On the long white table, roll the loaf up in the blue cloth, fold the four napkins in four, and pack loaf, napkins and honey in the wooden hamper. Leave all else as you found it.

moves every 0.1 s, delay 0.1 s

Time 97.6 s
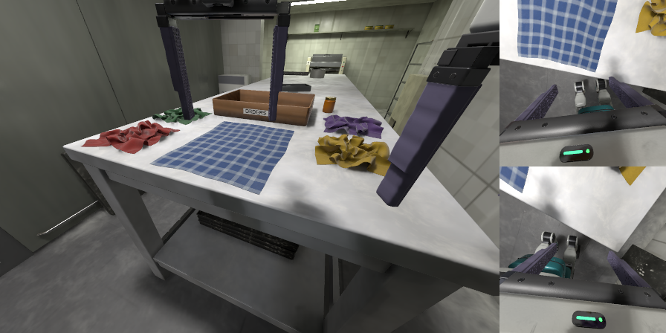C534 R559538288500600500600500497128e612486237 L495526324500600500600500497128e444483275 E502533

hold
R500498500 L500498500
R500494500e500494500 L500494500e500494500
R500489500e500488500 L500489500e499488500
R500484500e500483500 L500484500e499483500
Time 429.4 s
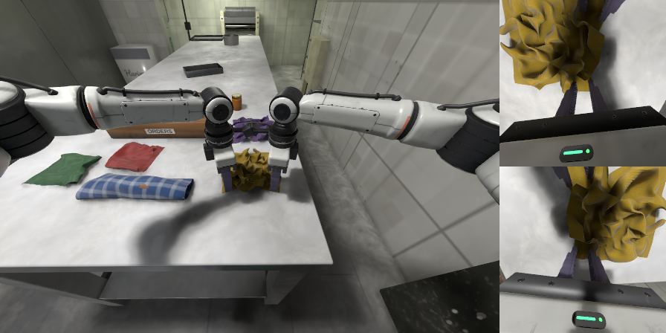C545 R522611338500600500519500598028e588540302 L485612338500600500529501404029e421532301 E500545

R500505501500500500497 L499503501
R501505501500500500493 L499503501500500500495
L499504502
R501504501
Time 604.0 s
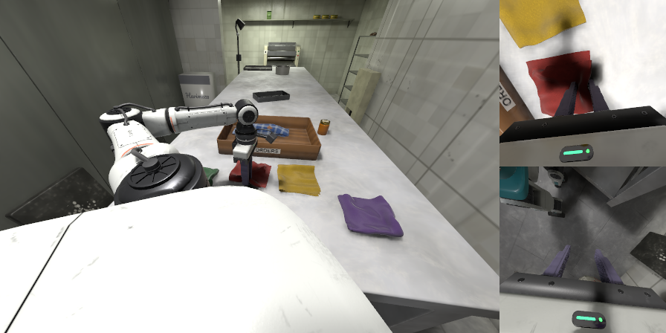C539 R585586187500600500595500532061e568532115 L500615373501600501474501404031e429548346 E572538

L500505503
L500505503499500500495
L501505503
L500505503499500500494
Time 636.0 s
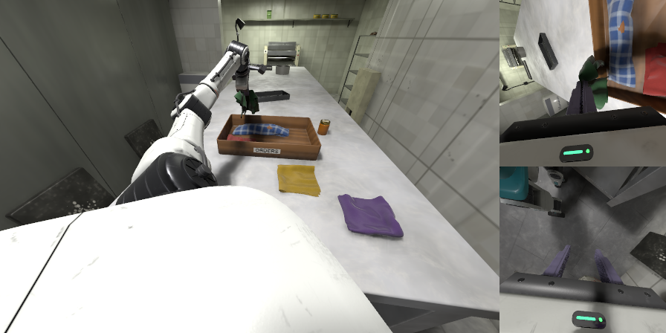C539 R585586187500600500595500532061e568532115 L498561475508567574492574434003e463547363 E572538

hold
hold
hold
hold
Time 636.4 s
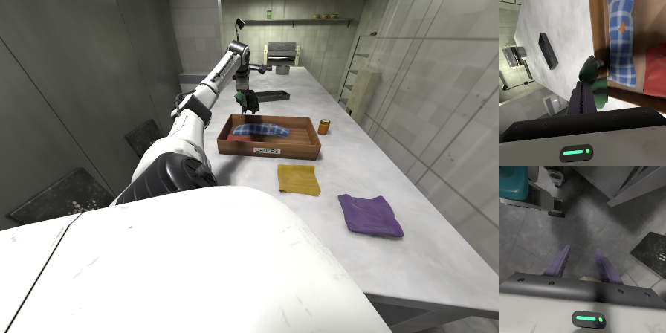C539 R585586187500600500595500532061e568532115 L498561475508567574493575434003e463547363 E572538

hold
hold
L500507502499500500500
L500514503e500500501
L501518503499500500500e496499499
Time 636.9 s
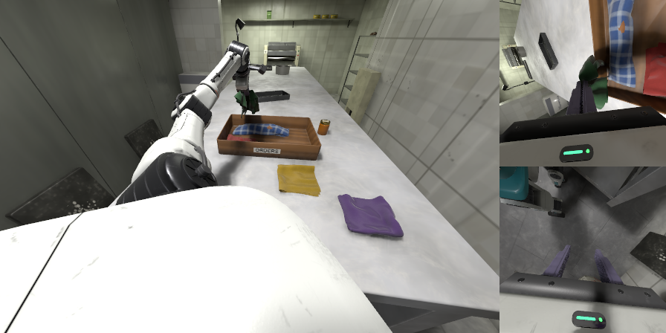C539 R585586187500600500595500532061e568532115 L498562476508567574493574433003e464547363 E572538

L500516502499500501500e498500500
L501516500
L501516497498500500500
L499515495497500500500e498503499
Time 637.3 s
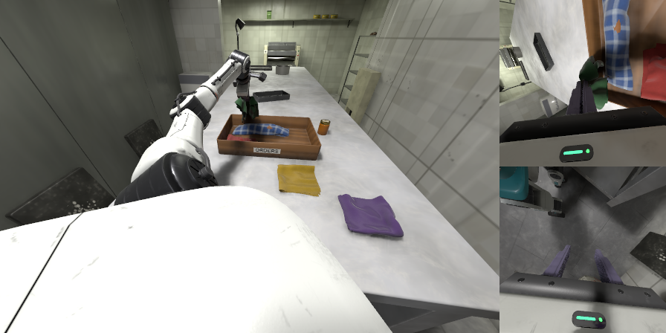C539 R585586187500600500595500532061e568532115 L498569476508568573492573432003e462546363 E572538

Re501502500 L500515493496500500500e500512500
L499516490496500500500e500515500
L498513489496500501500e499513499
L497513487494500501500e501511499
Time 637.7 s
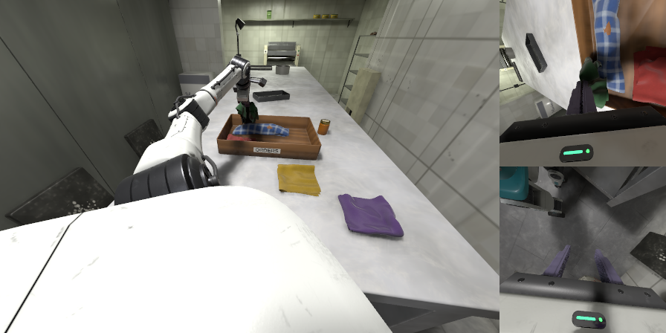C539 R585586187500600500595500532061e568533115 L498576473508572569492569428003e461550362 E572538

L498512486494500501500e501510499
L498512486494500501500
L498513486494500501500
L498511485494500501500
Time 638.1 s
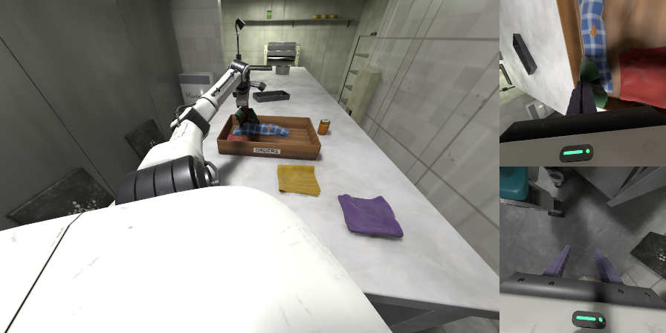C539 R585586187500600500595500532061e568533115 L497582468507578563491563423003e461555362 E572538

L498511484493500501500
L498510485493500501500
L499510485494500501500
L498511484494500501500
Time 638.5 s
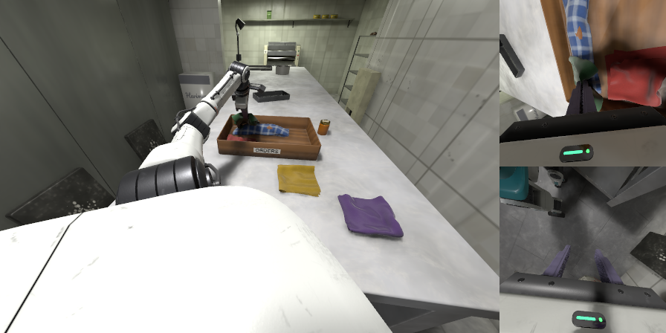C539 R585586187500600500595500532061e568533115 L496586461506583555490555417003e461557361 E572538

L498511484493500501500
L498510484493500500500
L498510484493500500500
L498510484493500501500
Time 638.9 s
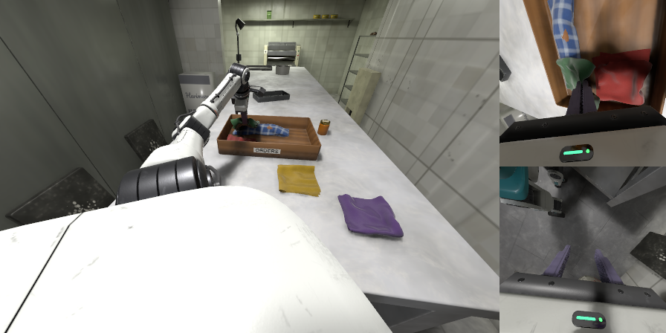C539 R585586187500600500595500532061e568533115 L496591454505588547490547412003e461561361 E572538

L498509483492500502500
L498509483491500501500
L498509483491500501500
L497509483491500501500
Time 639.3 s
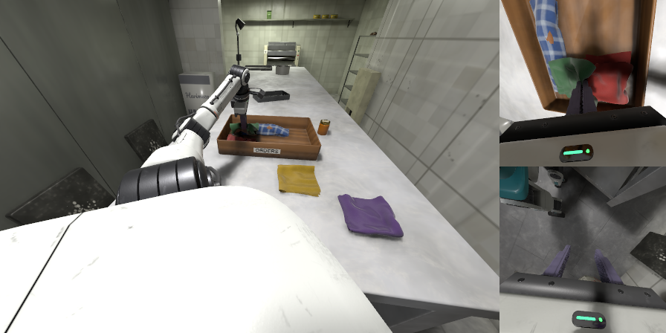C539 R585586187500600500595500532061e568533115 L495595447504593536489536407003e461561361 E572538

L497508483491500501500
L498508483491500501500
L498507482491500501500
L498506481491500501500
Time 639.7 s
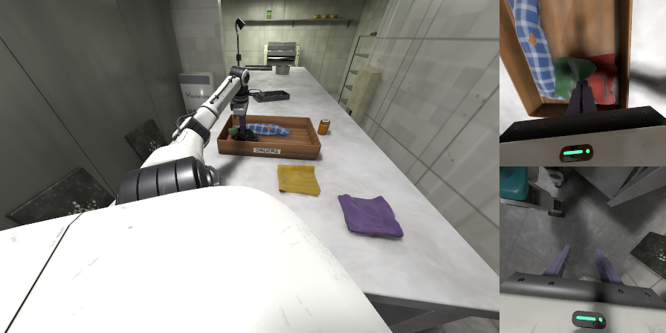C539 R585586187500600500595500532061e568533115 L494599439503597523489523403003e461561361 E572538

L498506481491500501500
L498506482491500502500
L497506483491500502500
L498503488494500500500
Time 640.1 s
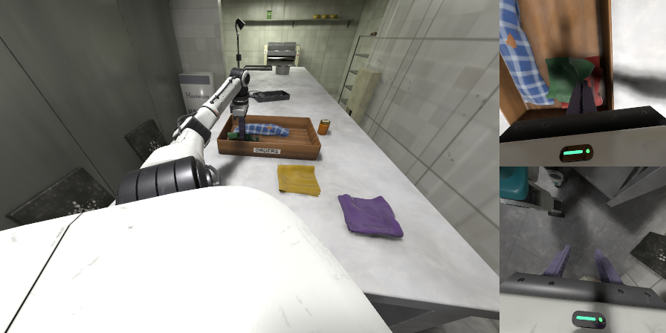C539 R585586187500600500595500532061e568533115 L493602431501599510489510401003e462560361 E572538

hold
hold
hold
hold
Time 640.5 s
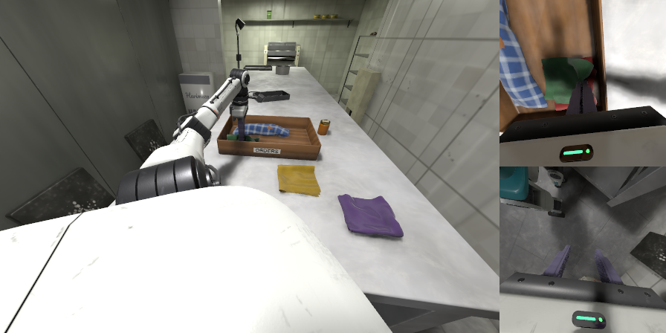C539 R585586187500600500595500532061e568533115 L493603428501600505489505401003e462560361 E572538

L500500500
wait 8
L500504501499500501500
L500508501498500501500
L499509502497500500500
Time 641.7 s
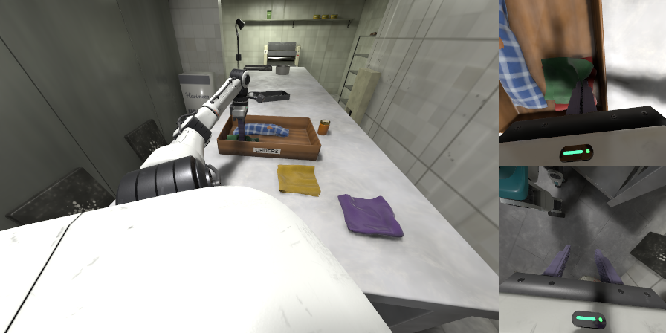C539 R585586187500600500595500532061e568533115 L493603428500600504489504401003e462560361 E572538

L499509502497500500500
L499508502
L499508501
L499509501
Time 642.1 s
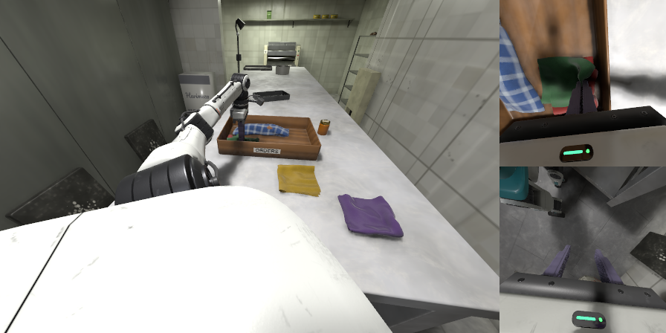C539 R585586187500600500595500532061e568533115 L492607429500600500489500401003e464558362 E572538

L499509501
L500506500
hold
hold
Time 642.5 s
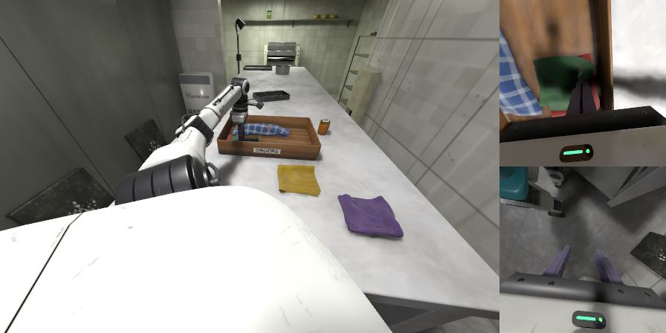C539 R585586187500600500595500532061e568533115 L492611429500600501488501401003e463560361 E572538

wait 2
L500500499499499500509
L499500497499499500517
L499500496
L499500495499500500515
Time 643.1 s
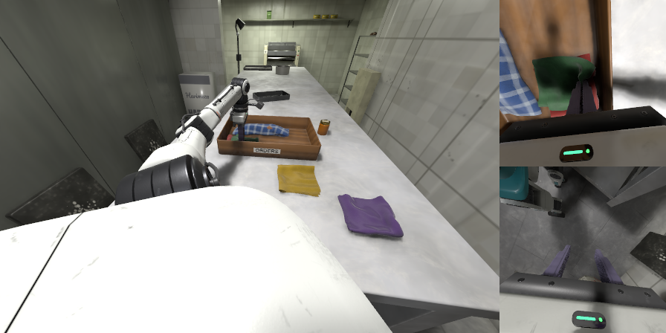C539 R585586187500600500595500532061e568533115 L492610429500600500489500401012e463560361 E572538

L499500496
L500499497500500500500
L500498498
L500498499
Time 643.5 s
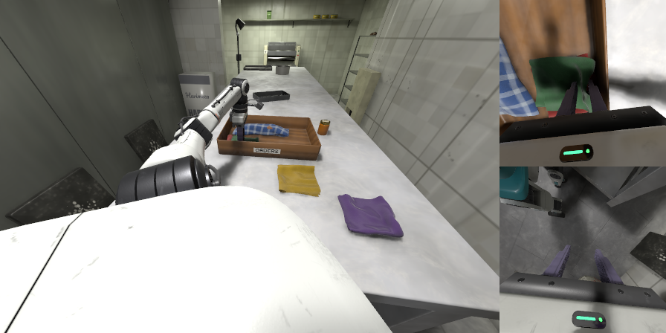C539 R585586187500600500595500532061e568533115 L492610427500600499489499401027e462562361 E572538

L500498500
hold
hold
hold
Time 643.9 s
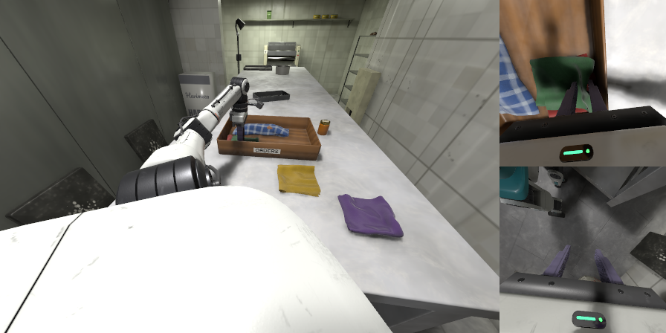C539 R585586187500600500595500532061e568533115 L492610427500600499489499401027e462561361 E572538

hold
L500492500
L500483499
L500479499501501500500
L501480499
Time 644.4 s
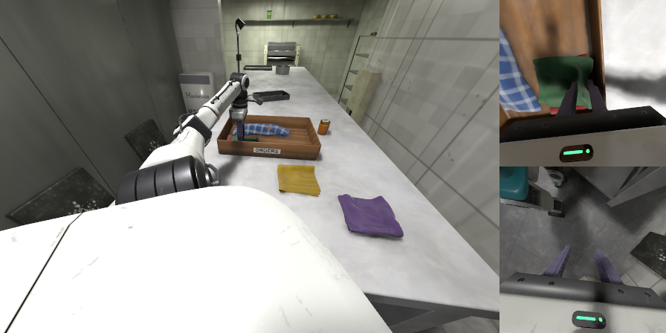C539 R585586187500600500595500532061e568533115 L492605427500600500489500401027e462560361 E572538

L500480500501500500500
L500481500502500500500
L500481500502500500500
L500480500502500500500
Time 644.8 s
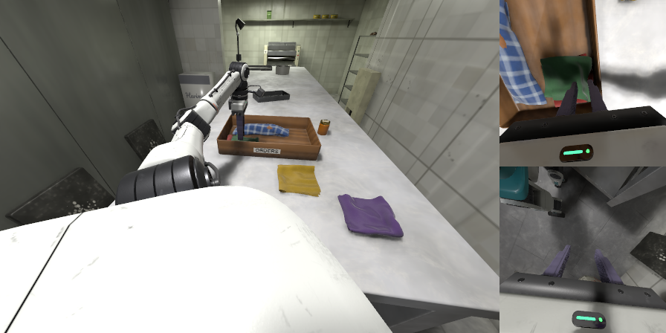C539 R585586187500600500595500532061e568533115 L492596426500600502489502401027e462556362 E572538

L500480500502500499500
L500482500502500499500
L500489500
L500496500
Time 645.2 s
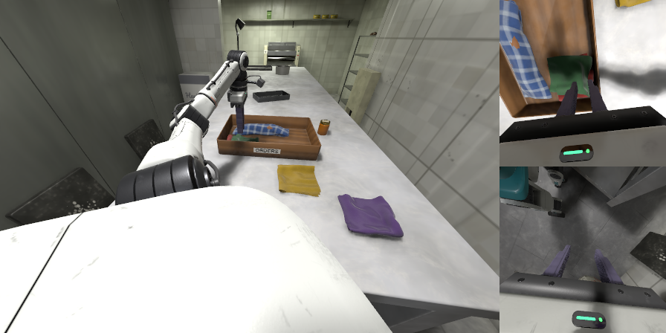C539 R585586187500600500595500532061e568533115 L492588427501600505489506401027e461553362 E572538

hold
hold
L507500492500507501503e497502499
L515500484500514501504e495505498
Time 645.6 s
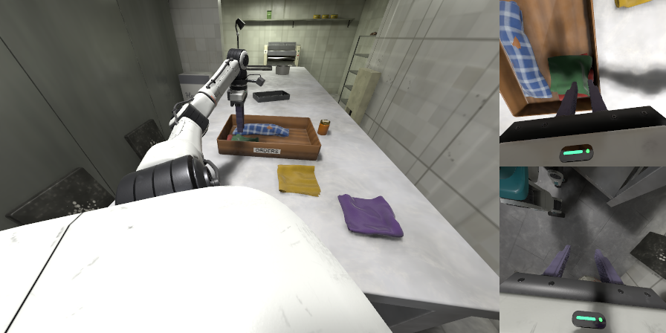C539 R585586187500600500595500532061e568533115 L492588426501600505487505401027e461552362 E572538

L517500481500517501500e492503497
L517500481500518501507e492501497
L517500481500517501500e495502498
L518500481500517500500e496501499
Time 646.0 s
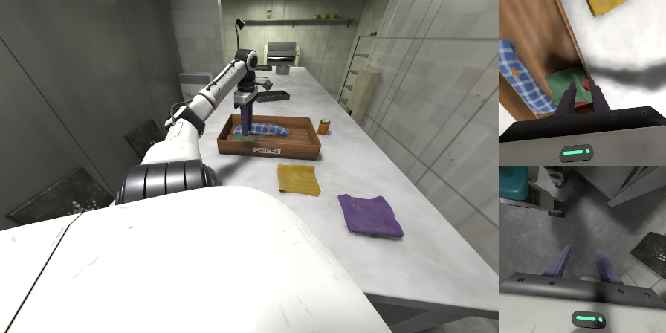C539 R585586187500600500595500532061e569533115 L500587418500600506462506408034e458553361 E572538

L518500482500517500500e497500499
L517499482500517501504e499498500
L517500481500517501500
L517500481500517501500
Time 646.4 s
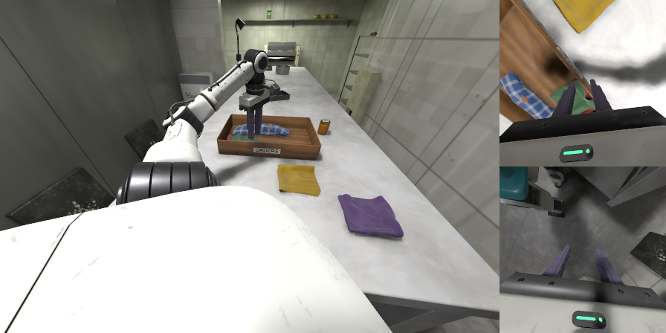C539 R585586187500600500595500532061e569532115 L508587410500600507439506421038e457553361 E572538

L517501481499517500500
L517503481499516500503
L516505480499516500500
L515505480498517501500
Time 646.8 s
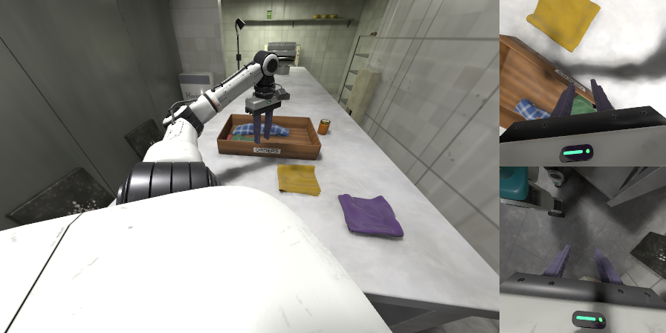C539 R585586187500600500595500532061e569533115 L515588402500600507421505439041e457553361 E572538

L515506480498517501500
L516506480498517500504
L515506479498517500500
L515505480499517501500
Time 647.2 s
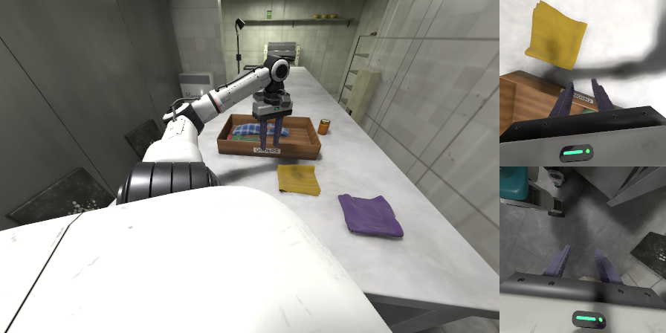C539 R585586187500600500595500532061e568533115 L522591393501600504408502461045e458551361 E572538

L516505480499517501500
L516506480498517500500
L515509481498516500500
L515513481498516500504
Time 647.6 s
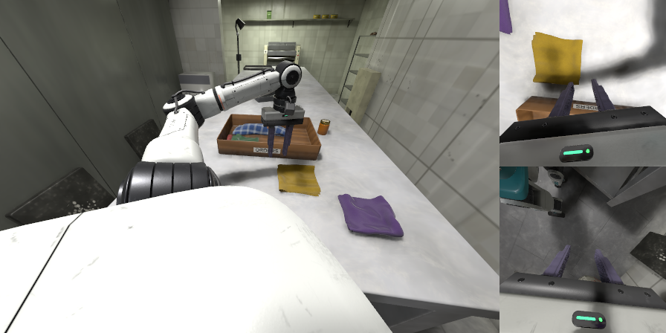C539 R585586187500600500595500532061e568533115 L529593384500600502401500487045e459546362 E572538

L515516481498517500500
L514516482498516500500
L508510489499510499500
hold
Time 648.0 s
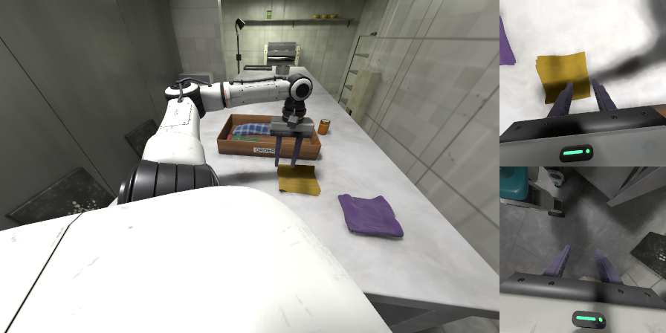C539 R585586187500600500595500532061e568533115 L535600376499600500401499510049e462538363 E572538

hold
L500500500
hold
hold
hold
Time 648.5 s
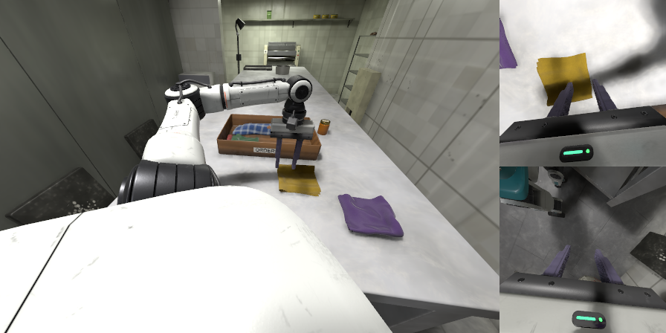C539 R585586187500600500595500532061e568533115 L535600376500600500401500511049e461539363 E572538

L500507500500499500500
L500513500500498500500
L499516499500498500500
L499516499500498500500
